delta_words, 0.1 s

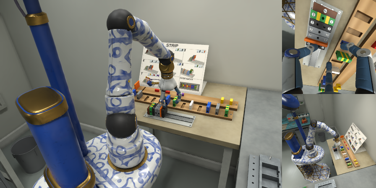R 91 607 917, 2 100 3, 60 -3 80, 68, tips 0 -41 145, 37 21 146, -36 21 146. Base. Camera 675, -5 51 86, 100 9 0

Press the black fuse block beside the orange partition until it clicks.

R left 7 up 15 away 8 tipaway 1 cw 1 tipright 2 open 19t500485503i506504500m494504500 B500500499
